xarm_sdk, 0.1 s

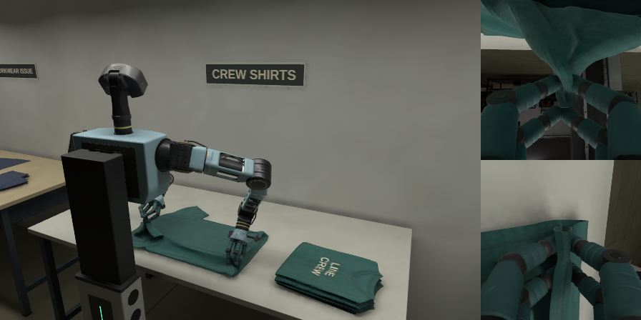R 227 -346 37, -64 1 -77, -77 7 64, 0, tips 18 -3 131, 19 9 132, -19 10 133, -19 -3 130. L 273 131 126, -83 0 -56, -1 -100 1, 1, tips 19 10 129, 19 -6 128, -19 -5 128, -19 5 127. Base. Camera -895 -878 865, 87 39 -30, 40 -92 -2
right.set_servo_cartesian([227.1, -345.6, 36.9, 140.4, -2.4, -93.4])
right.set_gripper_position(0)
right.move_thumb(18.2, -3.5, 131.1)
right.move_index(18.6, 8.9, 132.2)
right.move_middle(-18.6, 10.5, 133.2)
right.move_ring(-18.6, -3.3, 129.8)
left.set_servo_cartesian([272.9, 131.1, 126.4, 179.1, 55.8, -1.2])
left.set_gripper_position(4)
left.move_thumb(19.4, 10.4, 128.5)
left.move_index(18.6, -6.4, 127.9)
left.move_middle(-18.6, -4.6, 127.6)
left.move_ring(-18.6, 5.1, 127.5)
base.move(0.0, 0.0, 0.0)

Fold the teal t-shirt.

right.set_servo_cartesian([227.0, -345.5, 36.9, 140.3, -2.4, -93.4])
right.move_thumb(18.5, 24.5, 112.0)
right.move_index(18.6, -32.0, 100.7)
right.move_middle(-18.6, -32.1, 100.7)
right.move_ring(-18.6, 31.3, 102.5)
left.set_servo_cartesian([290.0, 130.5, 104.3, 177.4, 55.3, -3.7])
left.set_gripper_position(0)
left.move_thumb(19.0, -10.5, 116.7)
left.move_index(18.6, 23.1, 107.1)
left.move_middle(-18.6, 22.9, 107.8)
left.move_ring(-18.6, -22.4, 107.6)
base.move(0.1, 0.0, 0.0)
